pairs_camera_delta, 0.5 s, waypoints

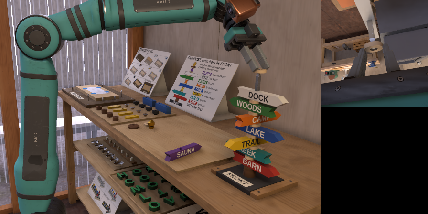R 273 -113 919, 33 87 -37, 86 -11 50, 32. Camera 1288, 1 -97 -26

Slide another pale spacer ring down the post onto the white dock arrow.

position x=-1 y=+48 z=+13 rotation rx=+0.1 ry=+0.0 rz=+0.0 grip=-32
